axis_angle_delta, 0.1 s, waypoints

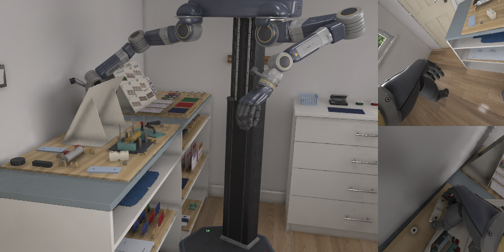R 318 -710 64, 25 -13 -96, -73 -67 -10, 47, tips 15 4 125, 16 89 126, 6 44 68, -10 40 60, -21 40 54. L 387 298 213, 0 0 -100, -94 34 0, 37, tips 15 -21 124, 22 -73 125, 4 -73 125, -13 -73 121, -28 -75 110. Base. Camera 1529 937 569, -76 -60 -27, -62 78 1

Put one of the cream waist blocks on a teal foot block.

right position: 0.0 1.3 4.1; rotation: 0.27 -0.08 0.96 0.9; gripper: 3.3; thumb: 0.2 3.3 -0.4; index: 0.2 -3.3 -0.5; middle: 0.0 0.0 -0.3; ring: 0.0 0.0 -0.1; little: 0.0 0.0 -0.1
left position: -0.1 0.1 0.0; rotation: -1.00 -0.06 0.07 0.1; thumb: 0.0 0.2 0.0; index: 0.0 0.0 0.0; ring: 0.0 0.0 0.0; little: 0.0 0.0 0.0
base: 0.0 0.0 0.0
